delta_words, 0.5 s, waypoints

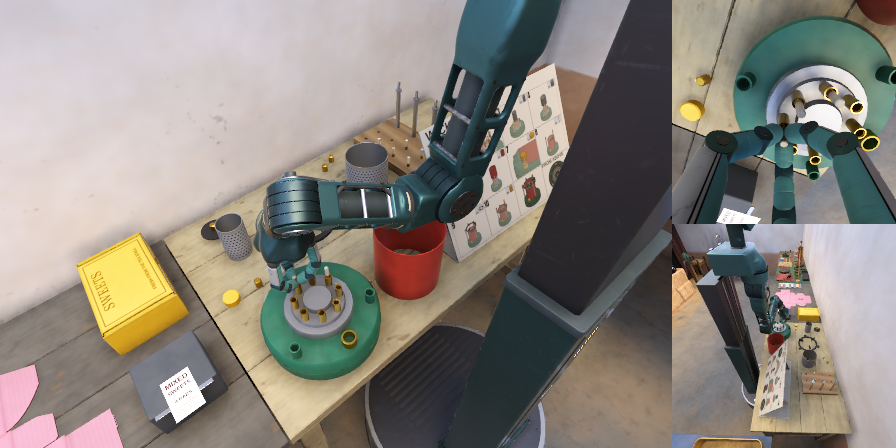R -125 572 420, 0 100 0, 58 0 -82, 4, tips 0 -10 151, 9 5 152, -9 5 152. Base. Camera 707, -6 72 69, 100 9 0

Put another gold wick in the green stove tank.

R up 6 tipaway 0 open 18t500490500i510506499m493504500 B500500500
